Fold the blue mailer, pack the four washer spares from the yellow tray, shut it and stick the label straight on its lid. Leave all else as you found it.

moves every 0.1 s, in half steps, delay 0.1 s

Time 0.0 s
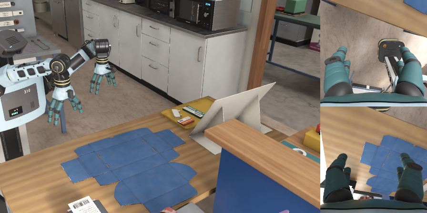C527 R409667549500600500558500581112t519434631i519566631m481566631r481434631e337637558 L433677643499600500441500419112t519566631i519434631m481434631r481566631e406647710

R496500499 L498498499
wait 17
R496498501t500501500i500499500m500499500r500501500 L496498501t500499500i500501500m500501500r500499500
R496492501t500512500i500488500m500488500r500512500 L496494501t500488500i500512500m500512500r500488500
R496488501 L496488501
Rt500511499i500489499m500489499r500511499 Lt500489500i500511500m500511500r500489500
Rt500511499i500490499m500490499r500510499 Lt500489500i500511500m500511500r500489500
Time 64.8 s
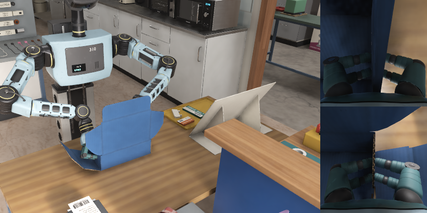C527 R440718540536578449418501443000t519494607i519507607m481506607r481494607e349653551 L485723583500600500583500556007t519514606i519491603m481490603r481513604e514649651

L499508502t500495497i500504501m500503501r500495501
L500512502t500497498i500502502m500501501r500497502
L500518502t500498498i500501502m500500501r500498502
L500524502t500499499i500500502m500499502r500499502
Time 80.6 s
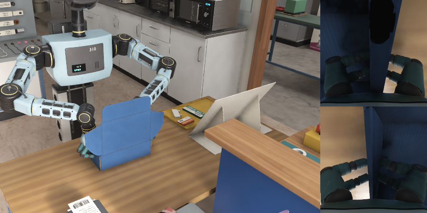C527 R436719549510599505583489555017t519483607i519516606m481515606r481484606e355650550 L485725582501600500583499556007t519513609i519489609m481489608r481513608e513650650

R490530494488500519500t500502499i500495498m500495498r500504499
R491532496
R491528496t500502498r500504499
R493522498t500502498i500496499m500497499r500504498
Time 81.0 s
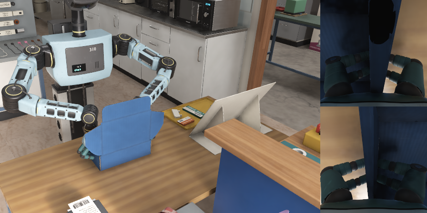C527 R435722549502600500583499555012t519484607i519513604m481512604r481486605e359650550 L485725582501600500583499556007t519513609i519489609m481489608r481513608e513650650

Rt500503498m500497499r500505498 Lt500500501i500501499m500500499
R494512499500500502500i500496499m500497499
Rt500502498m500497500r500504499
Rt500502498i500496500m500496500r500504499
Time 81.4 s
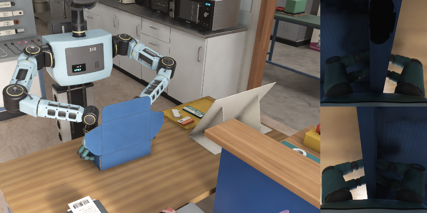C527 R435723549500600499584500555009t519486606i519511602m481511603r481488603e360651550 L485725582501600500583499556007t519513609i519490609m481489608r481513608e513650650

Rt500502497i500496499m500496499 Lt500500499
Rt500503497i500496499r500505498
Ri500496499m500496499
Rr500506498
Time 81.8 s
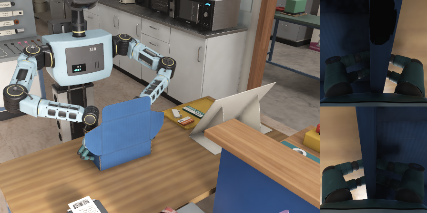C527 R435723549500600499584501555007t519487606i519510602m481510602r481488603e360651550 L485725582501600500583499556007t519513609i519490609m481489608r481513608e513650650

Rr500505499 Lt500499500r500500501
R496510499t500500499i500499501m500499501r500502501
R496514499t500498499i500501502m500501502r500500502
R496520499t500498500i500502503m500503503r500499503 Lr500499500
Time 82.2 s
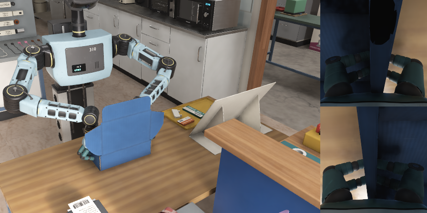C527 R434723548500600499584501555007t519487606i519509602m481509603r481488603e360651550 L485725582501600500583499556007t519513609i519490609m481489608r481513609e513650650

R496524499t500498500i500503503m500503503r500498503 Lr500499499
R496522499t500498500m500503502r500498502
R496526499t500503500i500498501m500498501r500502501
R496528501t500503500
